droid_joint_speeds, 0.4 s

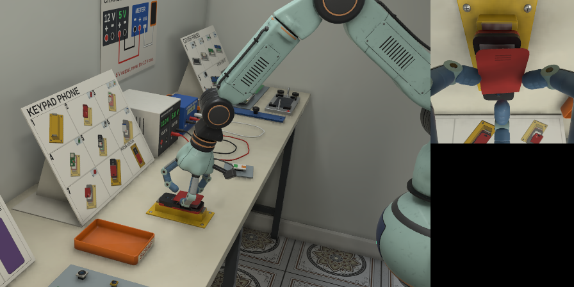R joints -21 39 100 -17 20 -33, 530 196 53, 26 4 -96, 35 93 13, 41, tips 0 -33 134, 25 18 133, -19 10 129. Torso joints 284. Base. Camera 17 1185 654, 37 -85 -38, -90 -44 9

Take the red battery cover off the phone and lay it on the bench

[-0.31, 0.07, -0.06, -0.44, 0.00, 0.70, 0.82, 0.000, -0.003, 0.000, 0.006, 0.003, 0.002, -0.006, 0.004, 0.002, 0.000, 0.000, 0.000, 0.000]
